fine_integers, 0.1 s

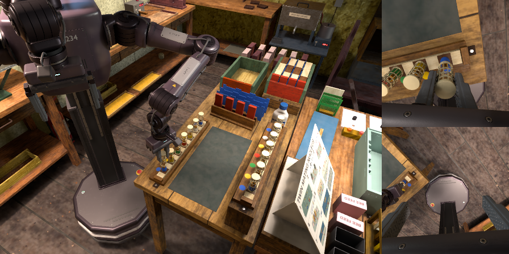R 443 -11 495, 0 0 -100, 0 -100 0, 110. L 370 230 121, 0 0 -100, 29 -96 0, 26. Base. Camera 986 46 864, -66 33 -68, 43 90 2
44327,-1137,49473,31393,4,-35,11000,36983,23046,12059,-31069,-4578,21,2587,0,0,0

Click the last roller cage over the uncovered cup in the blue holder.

44351,-1153,49462,31384,2,-43,11000,37005,23082,11814,-31073,-4578,26,1692,2,-11,0
